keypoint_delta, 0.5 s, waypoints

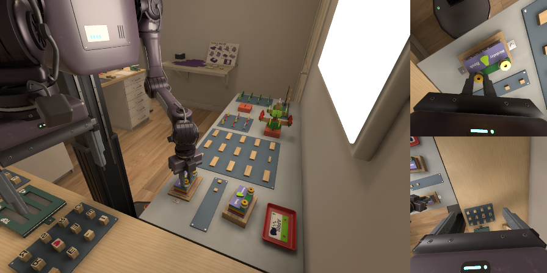R -216 230 231, 0 100 0, -51 0 -86, 110. L -54 532 539, 0 100 0, 82 0 57, 20. Base. Camera 595, 2 53 85, 100 -3 0

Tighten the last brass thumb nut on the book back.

R501500500499500500499500500 L500500500495501460506501541 B500500500
